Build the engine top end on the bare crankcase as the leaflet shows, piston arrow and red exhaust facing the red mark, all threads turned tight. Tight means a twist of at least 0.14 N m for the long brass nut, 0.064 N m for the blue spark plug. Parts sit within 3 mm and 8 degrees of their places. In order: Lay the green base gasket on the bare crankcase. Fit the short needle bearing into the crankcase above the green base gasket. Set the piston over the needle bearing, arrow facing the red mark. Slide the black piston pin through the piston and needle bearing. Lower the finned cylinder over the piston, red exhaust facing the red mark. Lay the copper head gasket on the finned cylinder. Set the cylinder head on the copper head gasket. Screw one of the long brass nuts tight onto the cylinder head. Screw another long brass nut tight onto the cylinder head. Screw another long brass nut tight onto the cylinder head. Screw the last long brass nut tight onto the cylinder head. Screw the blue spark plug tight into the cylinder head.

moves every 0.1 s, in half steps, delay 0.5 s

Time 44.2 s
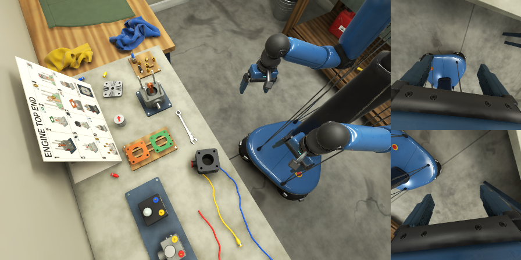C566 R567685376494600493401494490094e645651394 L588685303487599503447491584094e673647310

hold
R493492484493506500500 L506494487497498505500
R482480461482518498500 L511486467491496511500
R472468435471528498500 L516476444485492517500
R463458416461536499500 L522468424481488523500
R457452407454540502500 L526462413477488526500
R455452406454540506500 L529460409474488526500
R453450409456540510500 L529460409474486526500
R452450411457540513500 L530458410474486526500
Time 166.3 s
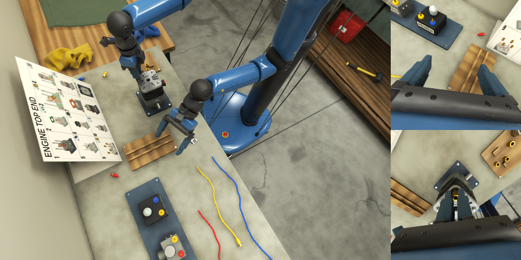C566 R449673383500600500512500599012e507609437 L481683314451564442424500565094e581646385

R502498501500614500500
R500498500500614500500
R500498500501614498500
R500498500501614498500
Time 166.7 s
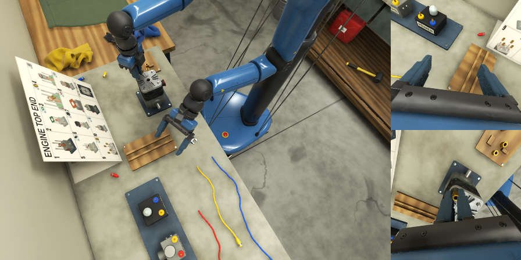C566 R449673383500600500564500577012e507609437 L481683314451564442424500565094e581646385

R500498500500614500500
R500498500500614500500
R499498502500614500500
R499498502500614500500
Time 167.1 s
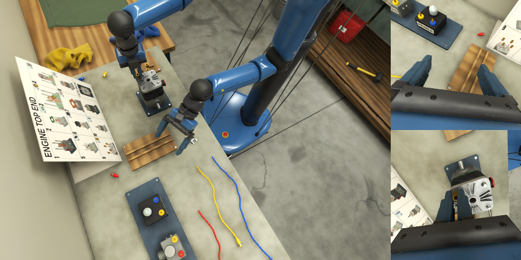C566 R449673383500600500600500500012e507609437 L481683314451564442424500565094e581646385

R497498501501614498500
R497498501501614498500
R497498501500614500500
R497498501500616500500
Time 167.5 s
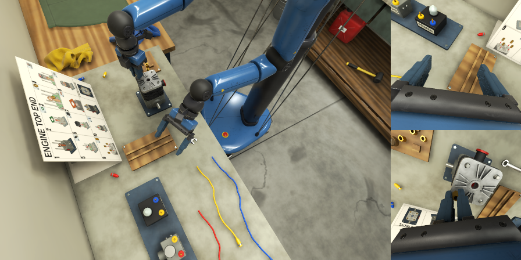C566 R449673383500600500573500431012e508610437 L481683314451564442424500565094e581646385

R497498501502616501500
R498498503502614501500
R498498503500614500500
R498498503500614500500
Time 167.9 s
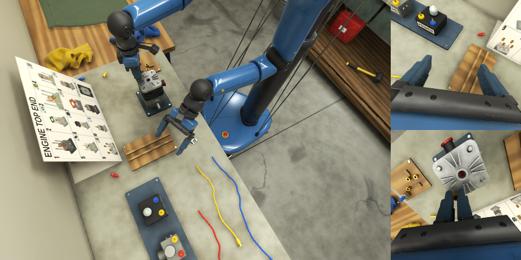C566 R449673382501600500494500400012e507609437 L481683314451564442424500565094e581646385

R498500503502614501500
R498500503502614501500
R498498503502614501500
R500498504502614501500
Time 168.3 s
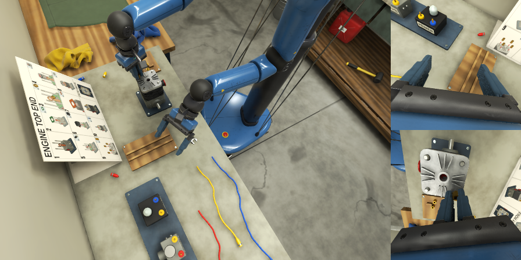C566 R449673382500600500414500450012e507609437 L481683313451564442424500565094e581646385

R500498504500588500500
R500498504500542500500
hold
R501498503503502499500
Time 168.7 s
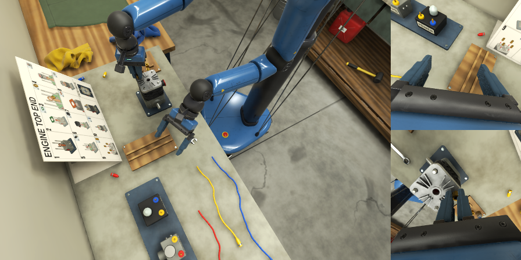C566 R449673382500600500403500523012e507609437 L481683314451564442424500565094e581646385

hold
hold
R500498504500498500500
hold
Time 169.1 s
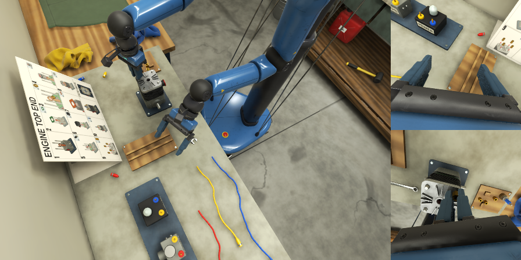C566 R449673382500600499420500560012e508610437 L481683313451564442424500565094e581646385

hold
R502498501500500500500
hold
hold
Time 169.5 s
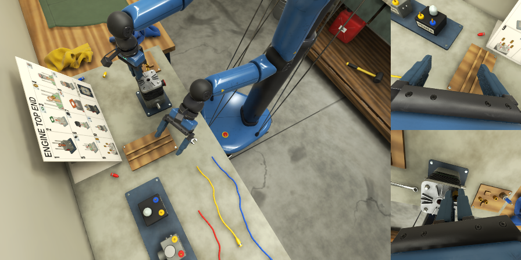C566 R449673382500600500420500560012e507609437 L481683313451564442424500565094e581646385

hold
hold
hold
hold
hold
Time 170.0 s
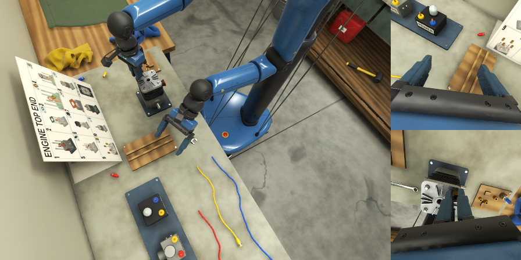C566 R449673382500600500420500560012e507609437 L480683314451564442424500565094e581646385

R502498501500500500510
R502498501500500500507
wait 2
R500500500500488500500
R499500502500446500500
R499500502500406500500
R499500502500390500500
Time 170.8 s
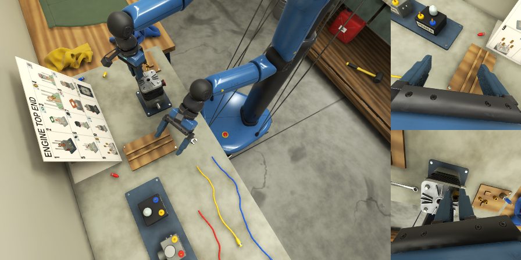C566 R449673382500600500420500560020e508609437 L481683314451564442424500565094e581646385

R500498500500386500500
R502498501500386500500
R502500501500386500500
R500500500500386500500
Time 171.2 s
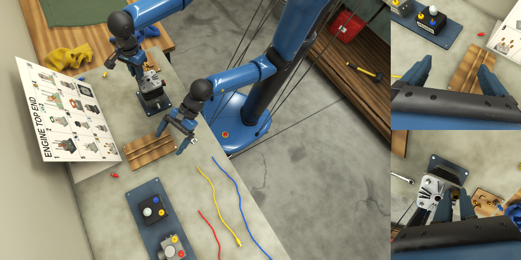C566 R449673383500600500403500525019e507609437 L481683314451564442424500565094e581646385

R500500500498386499500
R500500500498386499500
R500500500500386500500
R500498500499386502500
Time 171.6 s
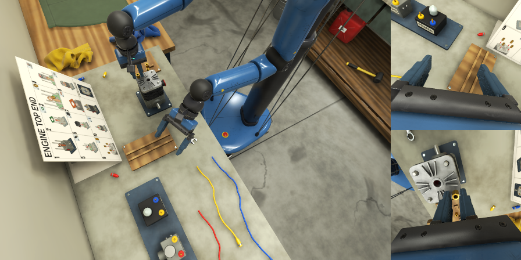C566 R449673383500600500418500442019e507609437 L481683314451564442424500565094e581646385

R502498501500386500500
R502500501500386500500
R500498500500386500500
R500500500500386500500
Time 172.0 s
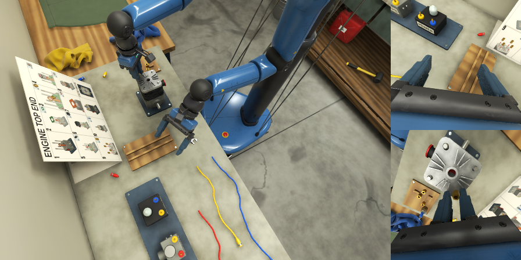C566 R449673383500600500503500400019e507609437 L481683314451564442424500565094e581646385

R500500500500386500500
R500500500500386500500
R500500500500386500500
R502498501500386500500
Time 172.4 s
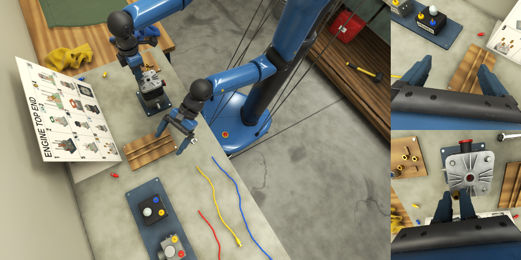C566 R449673383500600500578500438019e507609437 L481683314451564442424500565094e581646385

R502498501500386500500
R500500500500386500500
R500500500498386499500
R500500500498386499500
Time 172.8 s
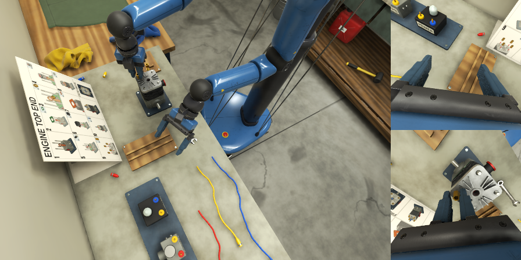C566 R449673383500600500600500509019e507609437 L481683314451564442424500565094e581646385

R500500500499396502500
R500500500499438502500
hold
R500498500500498500500
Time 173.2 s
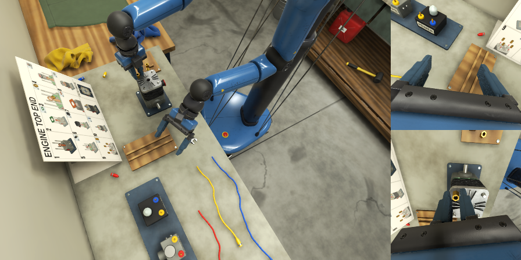C566 R449673383500600500557500582019e507609437 L481683314451564442424500565094e581646385

hold
hold
R500500500500500500488
hold
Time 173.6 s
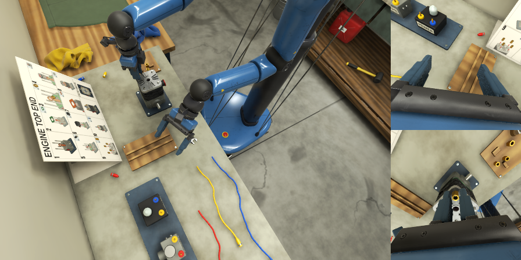C566 R449673383500600500511500599019e508609437 L481683314451564442424500565094e581646385

hold
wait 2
R502498501500530500500
R502498501500574500495
R502498501500600500500
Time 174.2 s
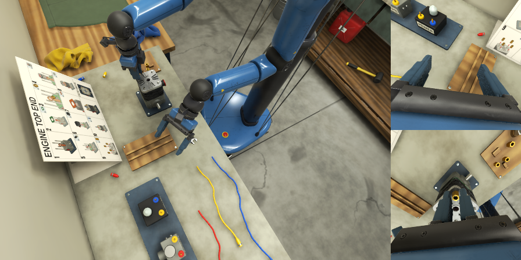C566 R449673383500600500511500599012e507609437 L481683314451564442424500565094e581646385

R502498501501606498500
R502498501501608498500
R502498501500608500500
R500498500500608500500
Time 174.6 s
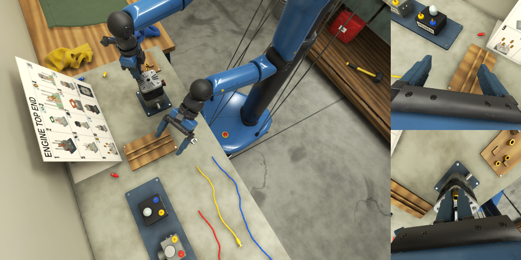C566 R449673383500600500537500593012e508609437 L481683314451564442424500565094e581646385

R500498500501608498500
R500498500501610498500
R500498500500610500500
R500498500500608500500
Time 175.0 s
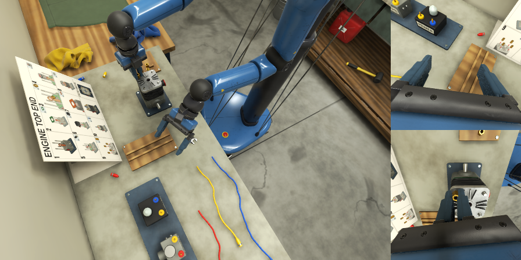C566 R449673383500600500593500536012e508609437 L481683314451564442424500565094e581646385

R500498500500608500500
R499498502500608500500
R499498502500608500500
R499498502501610498500
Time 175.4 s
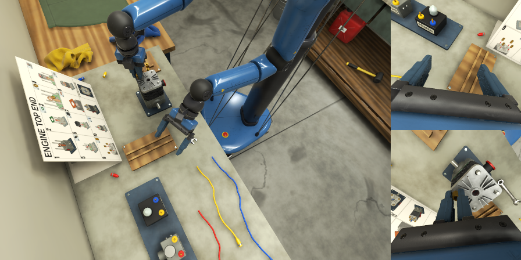C566 R449673383500600500589500455012e507609437 L481683314451564442424500565094e581646385

R499498502501608498500
R499498502500608500500
R499498502502610501500
R499498502502610501500
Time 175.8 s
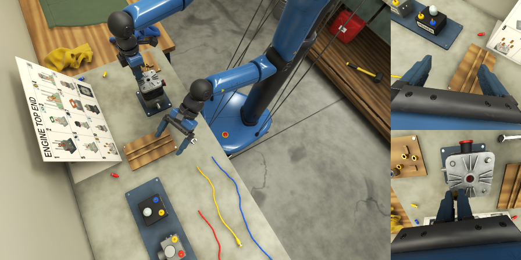C566 R449673383500600500538500407012e508610437 L481683314451564442424500565094e581646385

R499500502500610500500
R502500501500582500500
R500500500500538500500
hold
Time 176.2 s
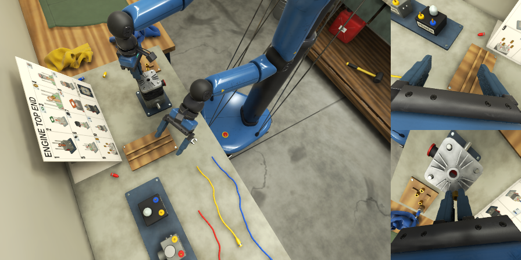C566 R449673382500600500449500414013e507609437 L481683314451564442424500565094e581646385

hold
R501500498500500500510
R501500498500500500506
hold
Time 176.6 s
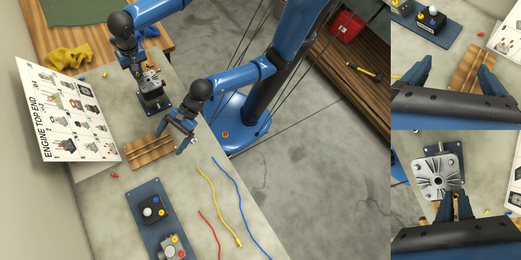C566 R449673383500600500411500455013e507609437 L481683314451564442424500565094e581646385

hold
hold
hold
hold
hold
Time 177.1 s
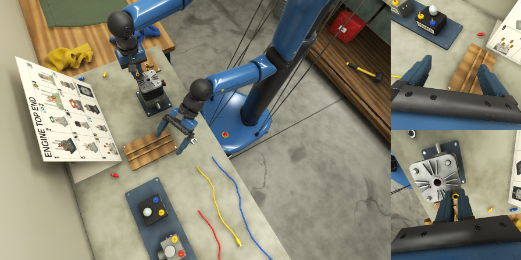C566 R449673383500600500410500457019e507609437 L481683314451564442424500565094e581646385

hold
R500496504
R498486515500494500500
R494478532500484500500
R488496561500466500500
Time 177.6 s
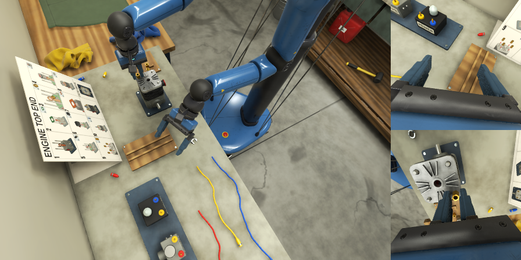C566 R449673382500600500410500456019e507609437 L481683314451564442424500565094e581646385

R484524586500448500500
R482548593500442500500
R482560585500442500500
R482566581500442500500
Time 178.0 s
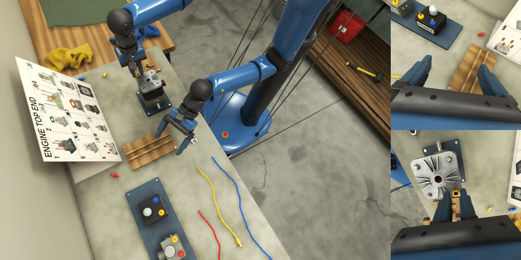C566 R448670388500600500414500448019e508612440 L481683313451564442424500565094e581646385

R483566579500442500500
R486568579500442500500
R485566576500442500500
R487554563502452501500
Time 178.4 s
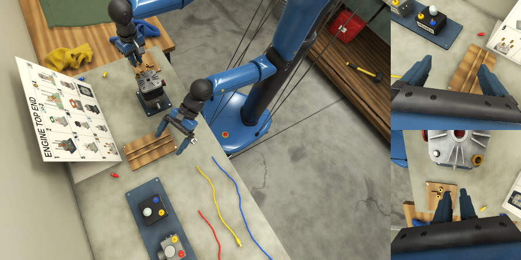C566 R444681407500600500444500417019e510621451 L481683314451564442424500565094e581646385

R492540547502464501500
R496522526500480500500
hold
hold
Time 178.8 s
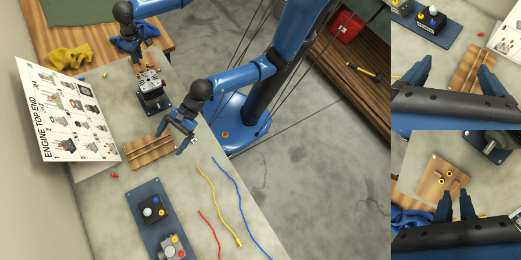C566 R441694422501600499480500402019e510626460 L481683314451564442424500565094e581646385

hold
hold
hold
R500512500
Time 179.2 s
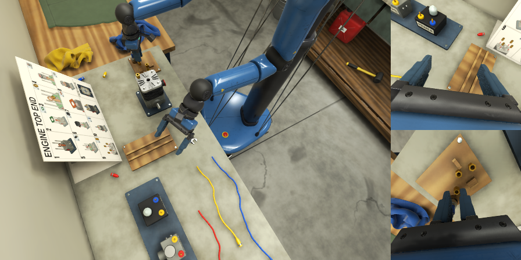C566 R440700429501600500497500400019e510627463 L481683314451564442424500565094e581646385

R500524500
R500526500
R500522500499500502500
R500522500
